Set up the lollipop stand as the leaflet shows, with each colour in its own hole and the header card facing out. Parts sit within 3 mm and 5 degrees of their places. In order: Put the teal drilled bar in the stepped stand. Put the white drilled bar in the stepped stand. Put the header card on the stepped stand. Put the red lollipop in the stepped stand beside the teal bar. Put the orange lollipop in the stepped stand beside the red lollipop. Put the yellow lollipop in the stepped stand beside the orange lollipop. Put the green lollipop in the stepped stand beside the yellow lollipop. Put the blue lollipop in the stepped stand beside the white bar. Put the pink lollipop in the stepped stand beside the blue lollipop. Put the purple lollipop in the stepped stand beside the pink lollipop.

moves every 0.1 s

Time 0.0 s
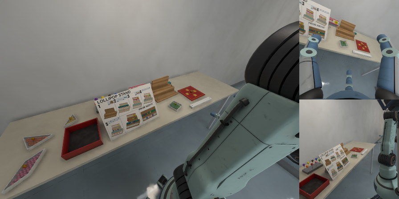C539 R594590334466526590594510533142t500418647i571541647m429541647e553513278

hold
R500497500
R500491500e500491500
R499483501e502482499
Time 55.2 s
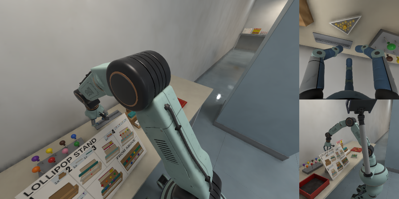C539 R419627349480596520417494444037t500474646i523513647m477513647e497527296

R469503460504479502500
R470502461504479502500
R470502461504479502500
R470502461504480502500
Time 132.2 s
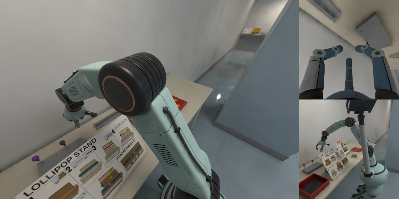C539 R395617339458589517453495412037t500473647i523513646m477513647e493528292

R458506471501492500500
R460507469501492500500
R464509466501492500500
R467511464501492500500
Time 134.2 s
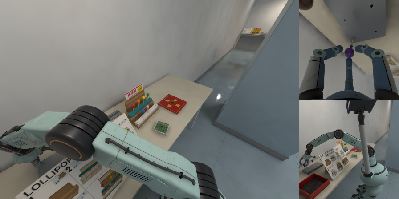C539 R353644301456589508481499402037t500473647i523513646m477513647e461556284

hold
hold
hold
Rt500505500i496498500m505497500
hold
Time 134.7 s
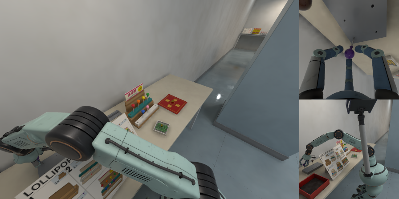C539 R352644301456589508481499402032t500476647i521512646m479512647e460557284

Rt500506500m505497500
Rt500506500i496498500m505497500
Rt500505500i496498501m505497500
Rt500506499i496498500m506497499
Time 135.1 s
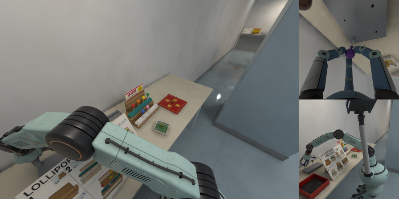C539 R352644301456589508481499402023t500482647i518511647m483509648e460557284

Rt500503498i497498498m505497497
Rt500507496i491494495m510494494
Rt500511495i486491492m515492491
Rt500511495
R500499500
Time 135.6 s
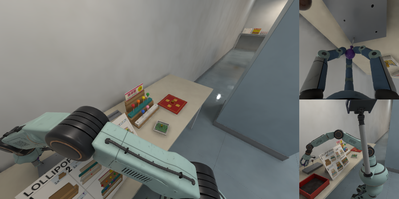C539 R352644301456589508481499402020t500483646i517510646m485509646e460557284

R500498500
R500490500i487493493
R500479500
R505469503500501500500
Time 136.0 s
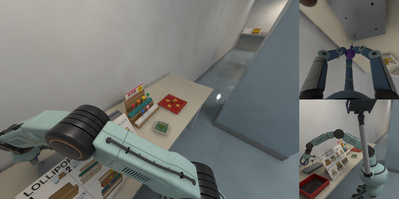C539 R352640301456589508481499402020t500483646i517510646m485509646e462555284

R514463509500503500500t500508496i489494494m512494494
R523463517500504500500t500506497i491495495m509495495
R532469522500505500500t500507497i490495495m510494495
R535473524500506500500
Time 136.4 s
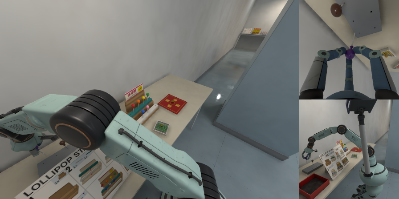C539 R362625308455589511475499403021t500483646i517510646m485509646e471543286

R537475526500507500500t500508497i489494495m512494494
R537477526500507500500t500509496i487493494m513493493
R538478527500507500500t500510496m514492493
R539481528500507499500
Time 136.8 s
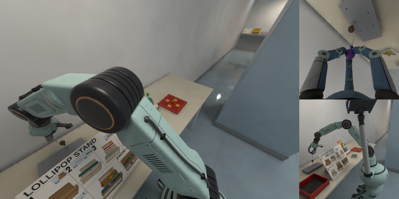C539 R378614320456588515465499406020t500483646i517510646m485509646e485531287

R540483528500507499500
R540486528500506500500
R541489529500506500500
R541491528500507499500
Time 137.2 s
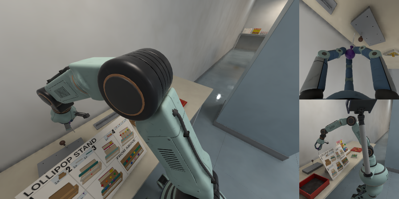C539 R396608333457588519456498410020t500483646i517510646m485509646e499523288

R541492528500507499500
R541493529500507500500
R542494530500507500500
R542494530500507499500t500508496i488494494m513493493
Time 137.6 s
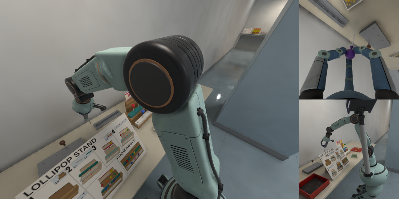C539 R415604346459588523447498415020t500483646i517510646m485509646e509519287

R542493529501507499500t500509496i486493494m514493493
R541493529501506500500i486493493
R542493530500507500500
R542493529500507499500t500507497i488494495m512494494
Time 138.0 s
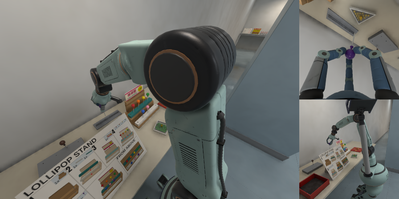C539 R433602359461588527439498421020t500483646i517510646m485509646e517516285

R541493529500507499500t500509496i487493493m514493493
R541494529500507500500i486493493
R542493530500507500500
R542494530501507500500
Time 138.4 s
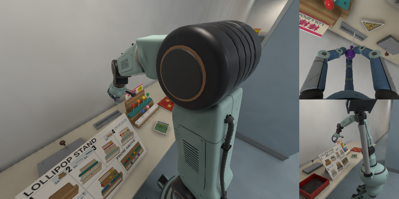C539 R452598372464588531431497427020t500483646i517510646m485509646e521515284

R542497529501507500500
R542501529500507499500
R542506530500507499500
R540512529500507500500t500508497i488494494m513493494
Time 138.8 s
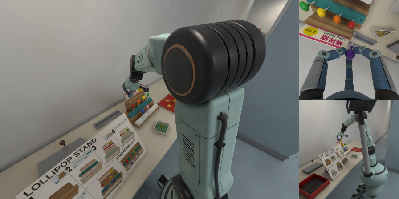C539 R468598384467588534425497434020t500483646i517510646m485509646e522516287

R539517527500507500500t500509496i486493493m514493493
R538522526501508500500t500507497i488494494m512494494
R536526526501508500500t500508496i487493494m514493493
R534529524500507500500t500509496i486493493
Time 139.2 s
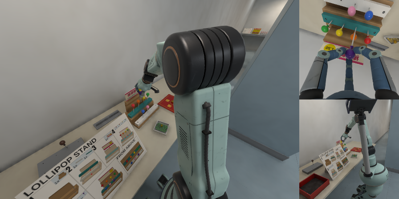C539 R487608397470587538418496444020t500483646i517510646m485509647e522518295

R533531523500507499500
R531531521501506499500t500507497i488494494m513494494
R527531519501506500500t500508497i487493494m514493493
R521529514500505500500t500509496i486493493m515493492
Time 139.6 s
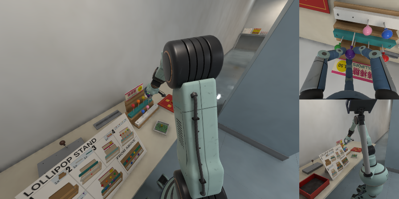C539 R500620406473587540413497450020t500483646i517510646m485509647e524523307

R510524507
R504518502t500507497i488494495m513494494
Rt500505497i490495495m510495495
hold
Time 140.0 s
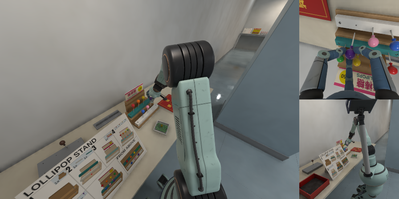C539 R504630409475588541412496453020t500483646i517510646m485509647e524525312

hold
Rt500506498
R500502500
R501504500
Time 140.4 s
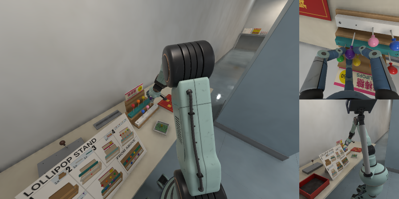C539 R504630409475587541412497453021t500483646i517510646m484509647e524525312

R502504499
R502504499
R502505499499500500500
R502506499
